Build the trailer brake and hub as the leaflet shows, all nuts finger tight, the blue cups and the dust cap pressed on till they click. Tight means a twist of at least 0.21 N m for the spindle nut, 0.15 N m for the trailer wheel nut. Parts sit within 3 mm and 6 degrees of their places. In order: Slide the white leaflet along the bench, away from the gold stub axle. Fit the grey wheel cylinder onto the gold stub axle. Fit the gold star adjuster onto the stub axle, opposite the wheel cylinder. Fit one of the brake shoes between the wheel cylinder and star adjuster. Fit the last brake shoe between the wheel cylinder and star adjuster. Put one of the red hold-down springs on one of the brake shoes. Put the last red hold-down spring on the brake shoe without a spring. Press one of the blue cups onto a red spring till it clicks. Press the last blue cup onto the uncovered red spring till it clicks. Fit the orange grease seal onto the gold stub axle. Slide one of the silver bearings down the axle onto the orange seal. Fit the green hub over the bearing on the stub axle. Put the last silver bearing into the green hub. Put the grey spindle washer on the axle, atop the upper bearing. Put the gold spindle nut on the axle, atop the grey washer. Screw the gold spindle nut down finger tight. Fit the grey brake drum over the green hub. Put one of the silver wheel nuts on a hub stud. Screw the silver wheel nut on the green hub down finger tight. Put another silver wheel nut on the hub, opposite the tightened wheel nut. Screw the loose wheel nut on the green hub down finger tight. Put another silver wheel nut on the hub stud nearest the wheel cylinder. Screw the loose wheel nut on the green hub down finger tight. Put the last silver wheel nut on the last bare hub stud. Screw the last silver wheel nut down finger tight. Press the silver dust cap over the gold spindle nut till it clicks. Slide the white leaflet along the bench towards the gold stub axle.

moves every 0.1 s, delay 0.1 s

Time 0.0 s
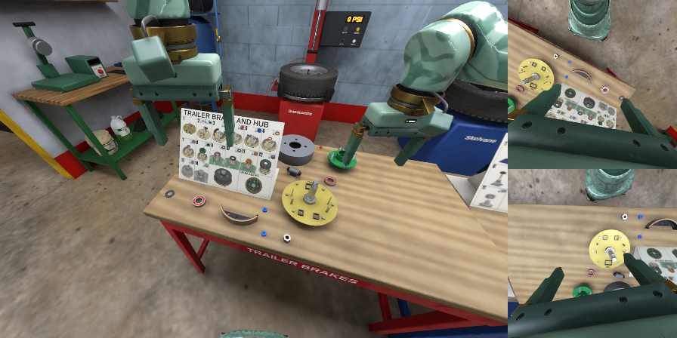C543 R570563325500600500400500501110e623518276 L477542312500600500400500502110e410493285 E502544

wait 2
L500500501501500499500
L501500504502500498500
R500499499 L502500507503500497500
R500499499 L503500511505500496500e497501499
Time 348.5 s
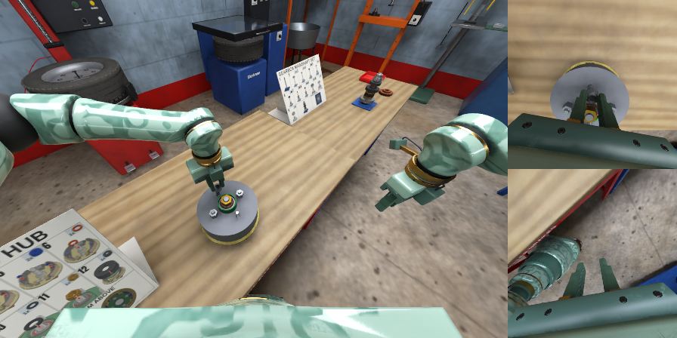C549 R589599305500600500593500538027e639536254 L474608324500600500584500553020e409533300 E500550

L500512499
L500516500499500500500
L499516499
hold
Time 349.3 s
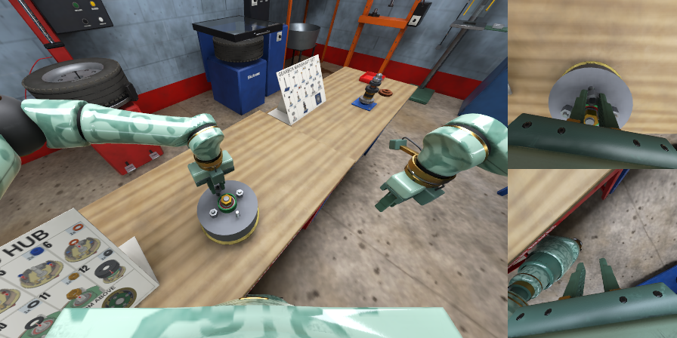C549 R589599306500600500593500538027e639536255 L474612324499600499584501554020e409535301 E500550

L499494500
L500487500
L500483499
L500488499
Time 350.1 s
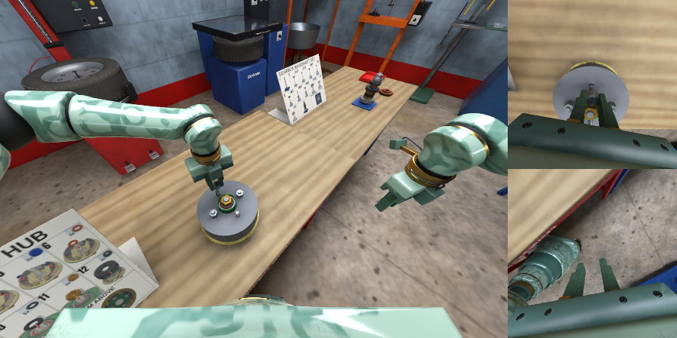C549 R589599305500600500593500538027e639536254 L474606324500600499584501554020e408532300 E500550

L499504499500500497500
L499508499
L499510499
L500511499
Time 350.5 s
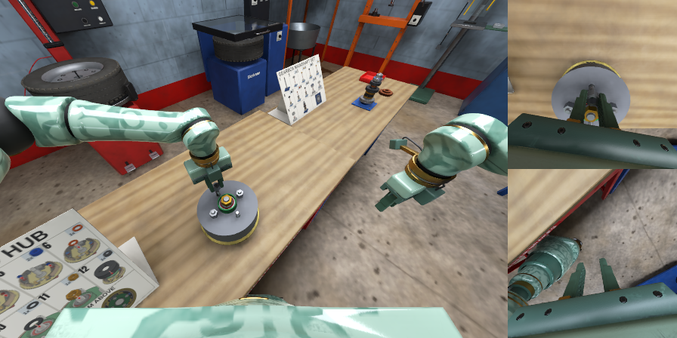C549 R589599305500600500593500538027e639536254 L474609324502600499584499554020e407534300 E500550

L500512500
L500514500
L500514500
L500509500
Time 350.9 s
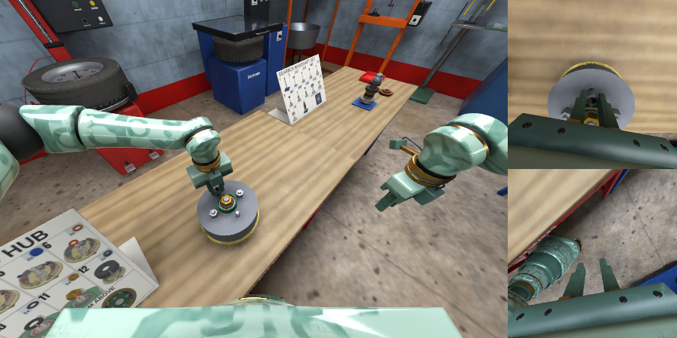C549 R589599305500600500593500538027e639536254 L474614324502600499584499554020e408537300 E500550

L500503499
hold
hold
L501500500501500499510
L501500500501500499506
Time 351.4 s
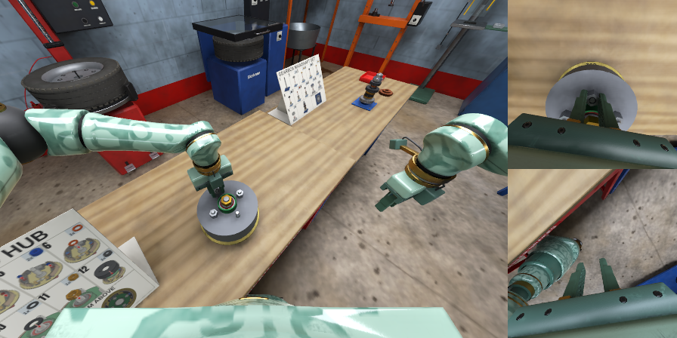C549 R589599305500600500593500538027e639536254 L473616323502600499584499554020e408539300 E500550

L500500500500500500500
hold
L499494500500500501500
L499485499500500502500
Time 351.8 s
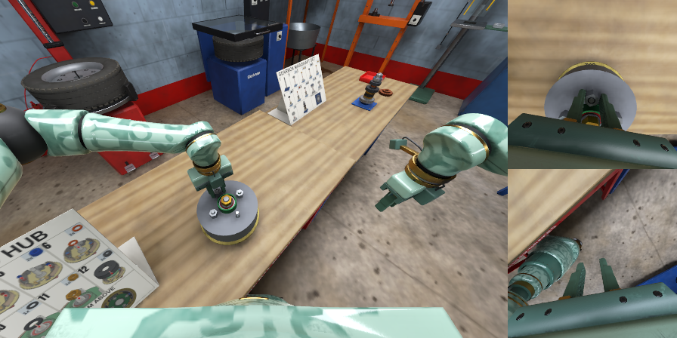C549 R589599305500600500593500538027e639536254 L474616324503600500584498554026e408539300 E500550

L499484499500488502488
L499492500500466501500
L500498500500449501500
L500501499500444500500e499510499
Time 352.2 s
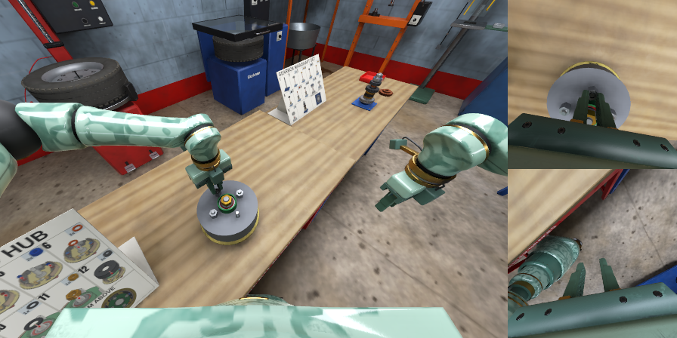C549 R589599305500600500593500538027e639536254 L473611324501600500571500571014e407537300 E500550

L500500500500444500500
L499500500500443500500
L500500499500443500500
L500500499500444500500
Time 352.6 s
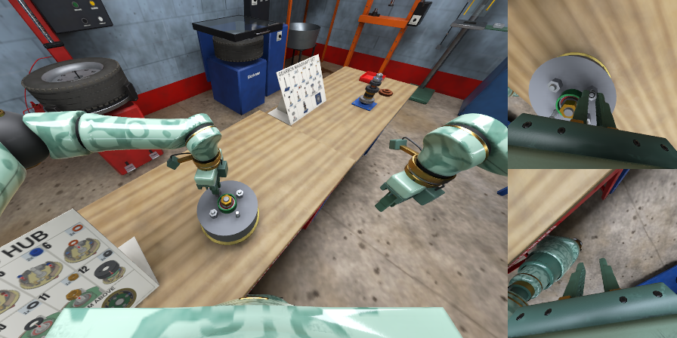C549 R589600305500600500593500538027e639536254 L473611324500600500495500600014e407542299 E500550

L500500499500456500500
L500500500500478500500
hold
hold
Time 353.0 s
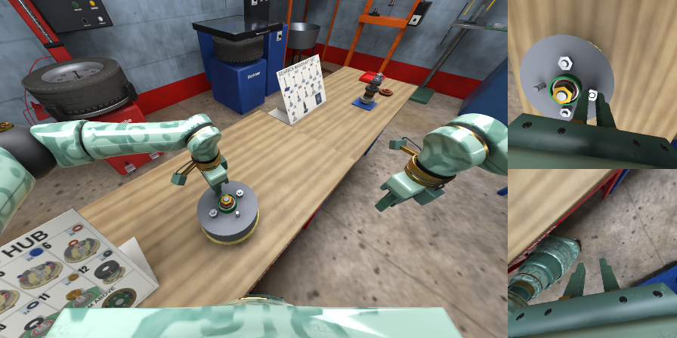C549 R589600305500600500593500538027e639536254 L473611323500600500439501579014e406547298 E500550

hold
hold
hold
L500500499
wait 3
L500505498
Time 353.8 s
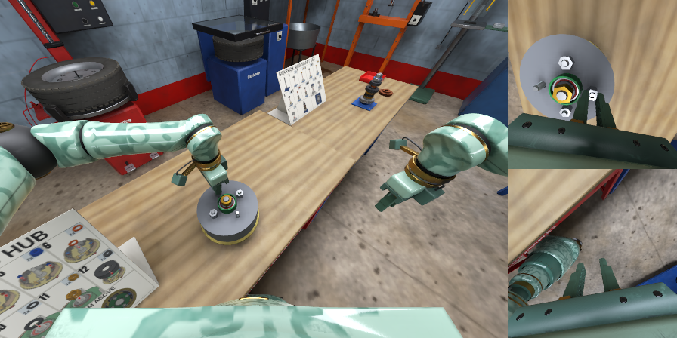C549 R589600305500600500593500538027e639536254 L473612323500600500439501579014e406547298 E500550

L499509498500504500500
L499507499500524500500
L499507499500547501500
L499507499500559501500
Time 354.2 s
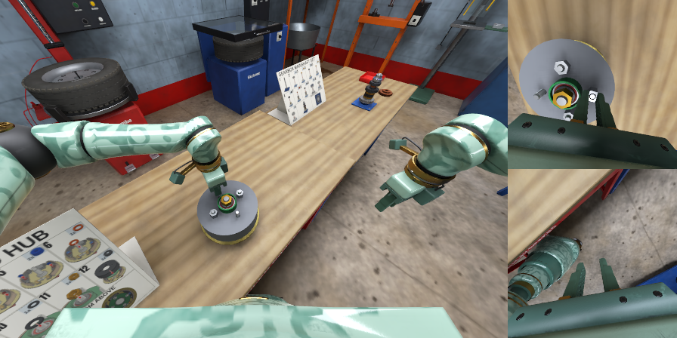C549 R589600306500600500593500538027e639536254 L473613324501600500459500591014e406547299 E500550

L499507499500562501500
L499507499499562500500
L499507499499561500500
L499507499500561501500
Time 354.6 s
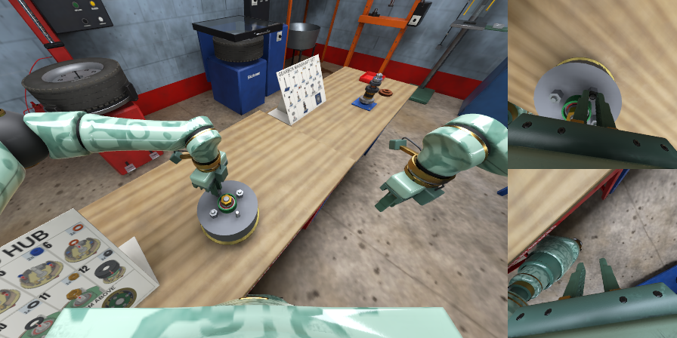C549 R589600306500600500593500538027e639536254 L473613324500600500535500594014e407541300 E500550

L499507499500562501500
L499507499500562500500
L499507499499561500500
L499507499499561501500
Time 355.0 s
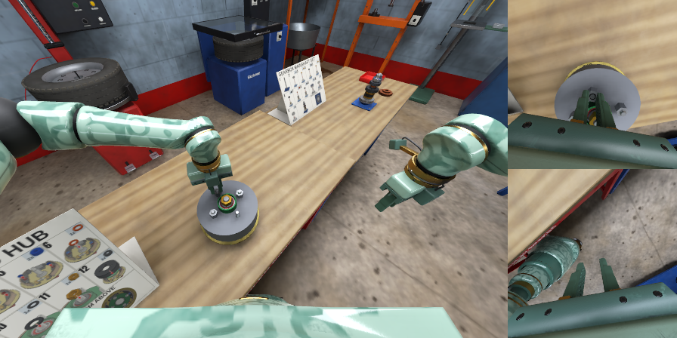C549 R589600306500600500593500538027e639536254 L473613324500600500595499532014e408536300 E500550

L499507499500562501500
L499507499500562500500
L499507499499561501500
L499507499499561501500
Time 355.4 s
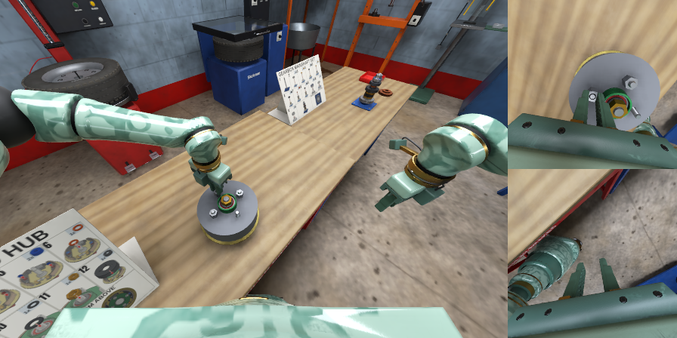C549 R589600306500600500593500538027e639536254 L473613324501600500578500437014e410531301 E500550

L499507499500562501500
L499507499500562500500
L498507499500557501500
L498507499500536501500
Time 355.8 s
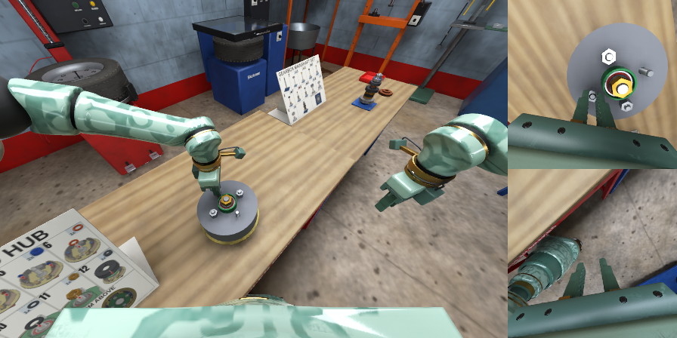C549 R589600306500600500593500538027e639536254 L473613324501600500500500400014e412527302 E500550

L498507499500514501500
hold
hold
L499507499500523500500
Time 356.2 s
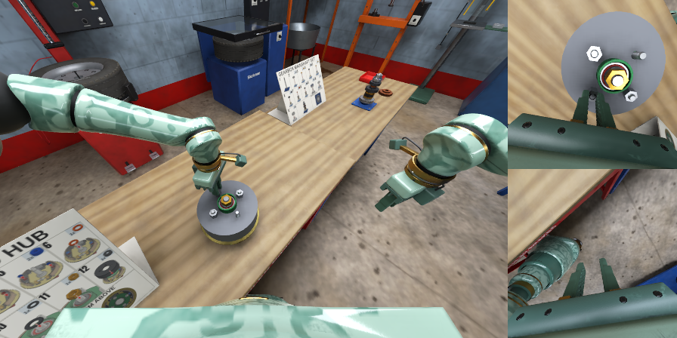C549 R589600306500600500593500538027e639536254 L473613324500600500479500402014e413525302 E500550

L499507498499547500500
L499507498499557500500
L499507499500558501500
L499507499500558501500
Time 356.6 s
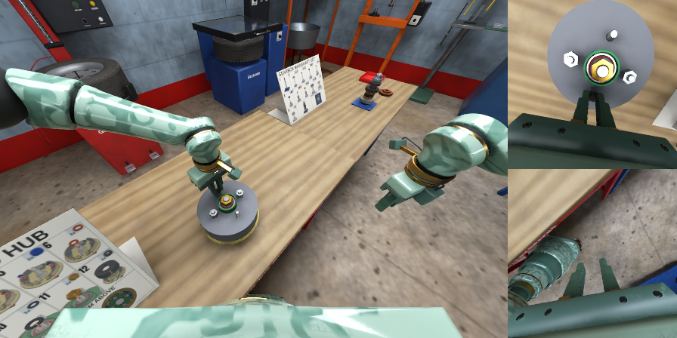C549 R589600306500600500593500538027e639536254 L474613324500600500432500427014e414523302 E500550

L499507499500558500500
L499507499499558500500
L499507499499557501500
L499507499500557501500
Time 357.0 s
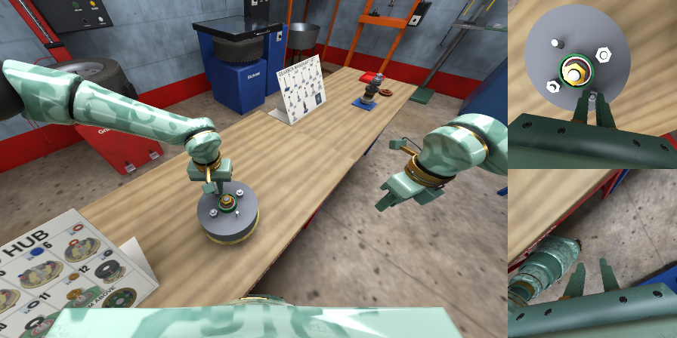C549 R589599306500600500593500538027e639536254 L474613323501600500400501502014e415520302 E500550

L499507500500554501500
L500507500499535501500
hold
L500507500500503500500
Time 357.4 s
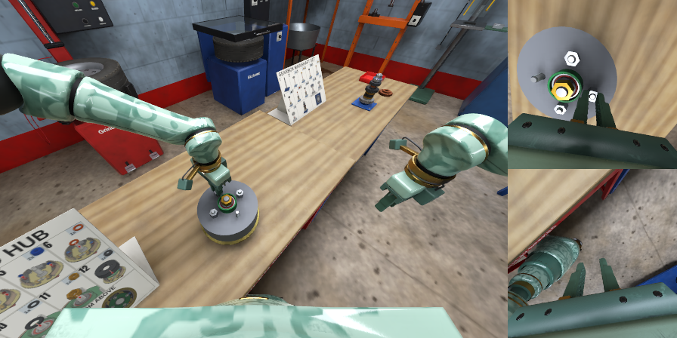C549 R589599306500600500593500538027e639536254 L473613324500600500426500567014e417518302 E500550

hold
hold
L499500499
L499495499500496500500
